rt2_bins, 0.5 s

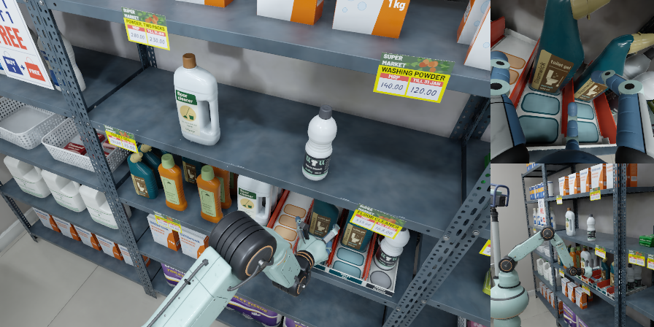R 656 -246 115, 95 -19 -26, -20 -98 0, 106, tips 0 -101 137, 36 20 147, -36 21 147. Base. Camera -69 -287 1071, 66 30 -69, 41 -91 0

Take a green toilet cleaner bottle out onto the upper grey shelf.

0 157 122 128 128 128 128 64 128 128 128 128 128 128 128 128 128 128 128 128
